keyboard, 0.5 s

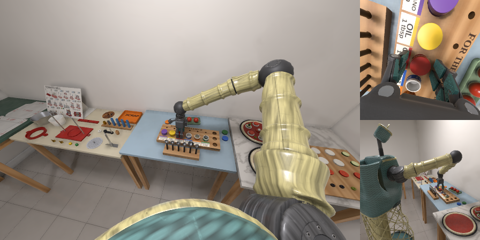R 3 676 621, 0 100 0, 18 0 98, 62. Base. Head -24 41. Camera 740, 0 66 75, 100 0 0

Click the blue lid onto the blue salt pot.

> d38 r33 q12 x5
